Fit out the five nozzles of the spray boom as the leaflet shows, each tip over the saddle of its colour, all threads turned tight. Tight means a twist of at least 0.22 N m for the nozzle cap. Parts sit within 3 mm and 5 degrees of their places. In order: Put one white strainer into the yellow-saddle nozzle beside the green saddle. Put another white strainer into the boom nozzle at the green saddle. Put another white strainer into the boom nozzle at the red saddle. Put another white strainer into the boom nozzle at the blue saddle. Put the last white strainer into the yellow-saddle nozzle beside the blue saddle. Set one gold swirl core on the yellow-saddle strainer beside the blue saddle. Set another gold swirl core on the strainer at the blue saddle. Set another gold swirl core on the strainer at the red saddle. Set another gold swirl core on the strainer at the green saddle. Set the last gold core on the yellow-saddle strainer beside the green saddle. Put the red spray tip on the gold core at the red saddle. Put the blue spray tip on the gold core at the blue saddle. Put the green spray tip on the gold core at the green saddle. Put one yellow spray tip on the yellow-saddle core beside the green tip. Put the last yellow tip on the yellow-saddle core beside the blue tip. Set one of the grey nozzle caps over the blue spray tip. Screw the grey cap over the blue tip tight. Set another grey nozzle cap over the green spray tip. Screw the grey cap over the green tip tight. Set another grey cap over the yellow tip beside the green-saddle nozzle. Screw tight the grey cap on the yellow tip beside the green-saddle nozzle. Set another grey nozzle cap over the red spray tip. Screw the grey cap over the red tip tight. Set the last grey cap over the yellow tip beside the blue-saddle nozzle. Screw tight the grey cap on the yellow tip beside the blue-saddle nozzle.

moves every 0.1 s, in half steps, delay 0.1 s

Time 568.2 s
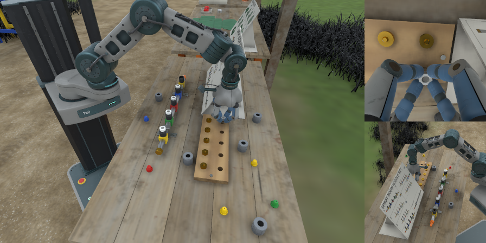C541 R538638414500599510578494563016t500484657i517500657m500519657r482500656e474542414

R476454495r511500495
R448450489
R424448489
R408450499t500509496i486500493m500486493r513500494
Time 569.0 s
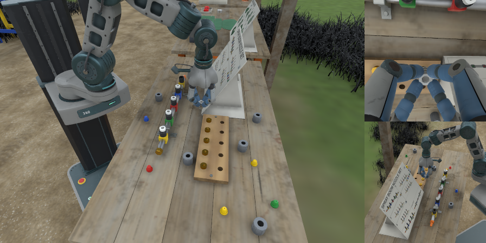C541 R511620419501600510578493562016t500483657i517500657m500519657r482500656e447522417

R444480592
R456484599
R466490604
R474494607
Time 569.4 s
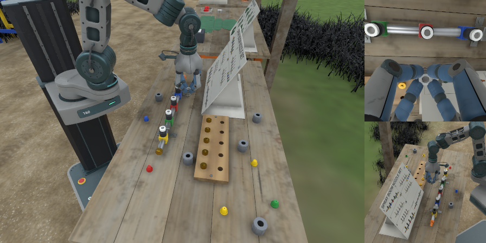C541 R501617439500600510578494562016t500483657i517500657m500519657r482500656e438519424

R480496607
R486496607
R488500607
R491500607
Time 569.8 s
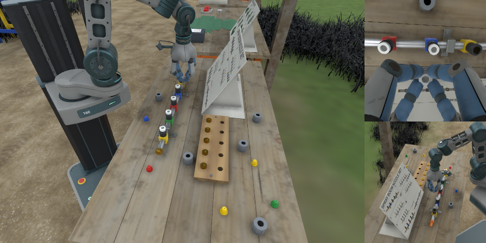C541 R497616461500600510578494562016t500483657i517500657m500519657r482500656e437518433

R493500606500500500500
R491500602
R492502587
R494500563
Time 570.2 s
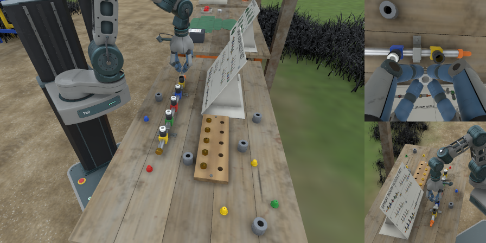C541 R496616482500600509578494562016t500483657i517500657m500519657r482500656e440519443

R497500538
hold
hold
hold
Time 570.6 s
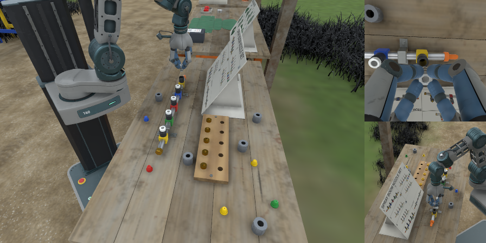C541 R495616487500600510578494562016t500483657i517500657m500519657r482500656e441519446

hold
hold
R499520501497500500500
R499538501496500501500
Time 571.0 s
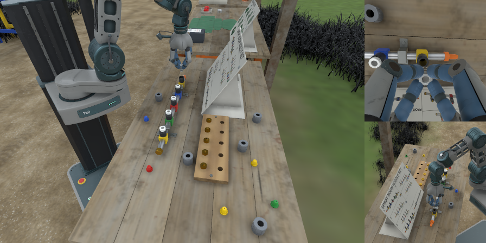C541 R495618487500600509578494562016t500483657i517500657m500519657r482500656e441519446

R499544501493500501500
R500538500493500501500
R497532500
R499530501
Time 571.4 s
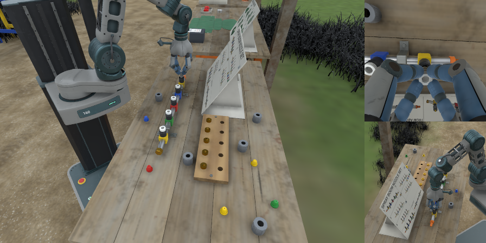C541 R495626487499600505578498563016t500483657i517500657m500519657r482500656e446521450

R500528500
R500524500
R499514499
hold
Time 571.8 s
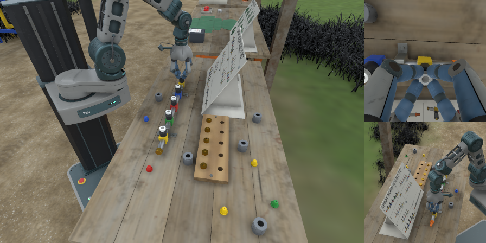C541 R495631487499600505578498563016t500483657i517500657m500518657r482500656e448522452

hold
R500502500
hold
Rt500505498i493500497m500493497r507500497
Rt500501500i501500500m500501500r500500501
Rt500498500i502500500m500502500r498500500
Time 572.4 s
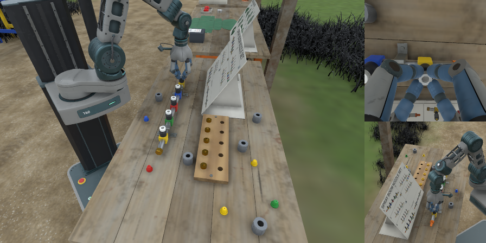C541 R495631487499600505578498563017t500483657i518500657m500519657r481500657e448522452

Rt500496500i504500500m500504500r496500500
Rt500492500i507500500m500506500r493500500
Rt500492500m500507500r492500500
Rt500496500m500503500r497500500
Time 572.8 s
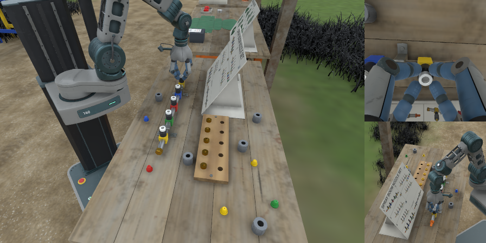C541 R495631487499600505578498563031t500476658i524500658m500525657r475500657e448522452

hold
R500490500
R500474500
R502458487500502500500
